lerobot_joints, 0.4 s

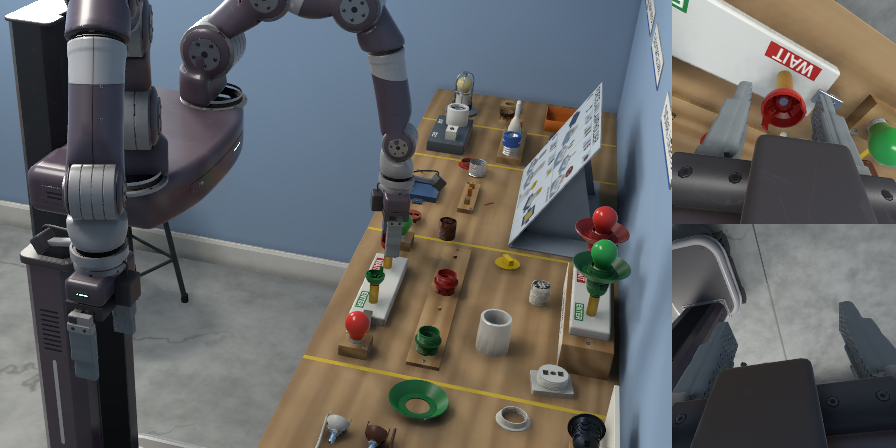R joints 69 12 32 99 0 36 -69, 189 -523 1067, 0 0 -100, 0 -100 0, 94. L joints 4 43 36 87 1 14 -166, 429 211 877, 0 0 -100, -31 95 0, 56. Torso joints 822. Base. Camera 690 -1415 1792, -20 86 -47, 97 25 5
{"right_j1.pos": 69.0, "right_j2.pos": 12.4, "right_j3.pos": 32.1, "right_j4.pos": 99.4, "right_j5.pos": -0.1, "right_j6.pos": 36.3, "right_j7.pos": -69.0, "right_grip.pos": 100, "left_j1.pos": 3.7, "left_j2.pos": 43.3, "left_j3.pos": 36.3, "left_j4.pos": 86.6, "left_j5.pos": 0.8, "left_j6.pos": 13.9, "left_j7.pos": -166.4, "left_grip.pos": 59, "t1.pos": 821.6, "forward.pos": 0.0, "left.pos": 0.0, "turn_left.pos": 0.0}

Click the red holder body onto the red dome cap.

{"right_j1.pos": 68.9, "right_j2.pos": 12.4, "right_j3.pos": 32.1, "right_j4.pos": 99.3, "right_j5.pos": -0.1, "right_j6.pos": 36.3, "right_j7.pos": -68.9, "right_grip.pos": 100, "left_j1.pos": 2.8, "left_j2.pos": 38.2, "left_j3.pos": 33.0, "left_j4.pos": 87.9, "left_j5.pos": 0.4, "left_j6.pos": 20.9, "left_j7.pos": -149.5, "left_grip.pos": 59, "t1.pos": 821.5, "forward.pos": 0.0, "left.pos": 0.2, "turn_left.pos": 0.0}
